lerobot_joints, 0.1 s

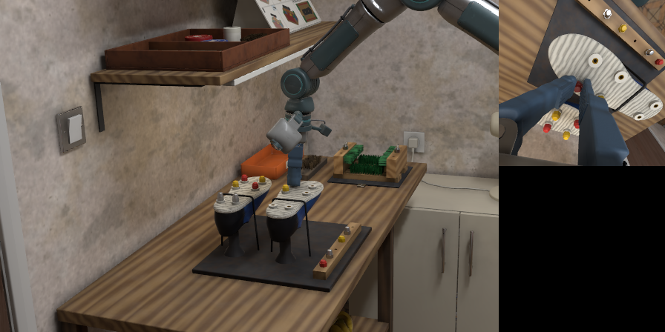R joints 19 50 83 5 43 -24, 657 -203 989, 9 3 -100, -4 100 2, 12. Torso joints 303. Camera 476 1542 1557, 16 -94 -29, -99 -15 -5
{"j1.pos": 19.1, "j2.pos": 49.5, "j3.pos": 83.1, "j4.pos": 4.5, "j5.pos": 42.9, "j6.pos": -24.5, "grip.pos": 13, "t1.pos": 302.6}

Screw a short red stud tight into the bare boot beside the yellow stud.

{"j1.pos": 19.6, "j2.pos": 49.3, "j3.pos": 84.3, "j4.pos": 6.4, "j5.pos": 40.1, "j6.pos": 3.3, "grip.pos": 10, "t1.pos": 302.4}
